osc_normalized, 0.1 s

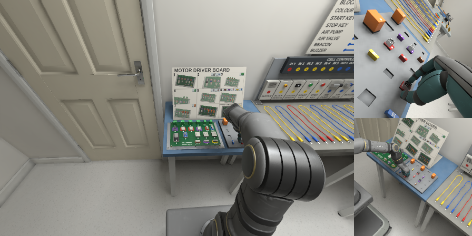R 409 -195 35, 0 0 -100, -3 -100 0, 10, tips 13 23 105, 13 56 105, 5 36 62. Base. Camera 23 153 550, 74 -5 -67, -6 -100 0

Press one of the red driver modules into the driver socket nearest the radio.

[-0.003, 0.004, -0.002, 0.000, 0.000, 0.000, 0.79, -0.001, 0.017, 0.000, 0.000, 0.000, 0.000, 0.000, 0.000, 0.000, 0.000, 0.000, 0.000]
